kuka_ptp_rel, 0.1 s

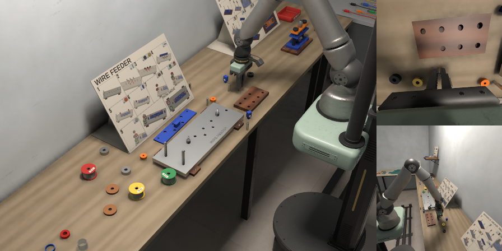R joints 2 31 2 122 -2 28 1, 467 -4 33, 0 0 -100, 0 100 0, 9. Torso joints 501. Base. Camera -333 1532 1201, 44 -64 -63, -82 -57 0

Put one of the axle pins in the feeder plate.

PTP_REL {A1 -0.26, A2 -1.26, A3 0.06, A4 -0.11, A5 0.09, A6 1.40, A7 0.23}
GRIP(0.3)
